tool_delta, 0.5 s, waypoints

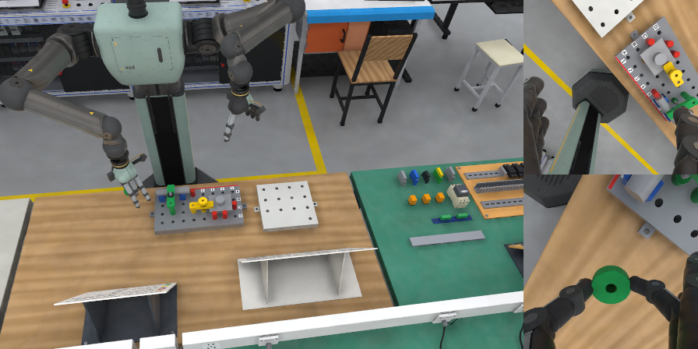R -446 1246 951, 0 100 0, 74 0 -68, 33, tips 0 -26 144, 23 83 143, 0 25 146, -23 79 145. L -36 1027 1080, 0 100 0, -59 0 -81, 126, tips 0 76 145, 23 -74 147, 0 -74 147, -23 -74 147. Base. Camera 1379, 3 77 64, 100 -4 0

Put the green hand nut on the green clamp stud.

R581581473500500500485t500516494i500505496m500475491r500499501 L501499499t500500500 B500500500
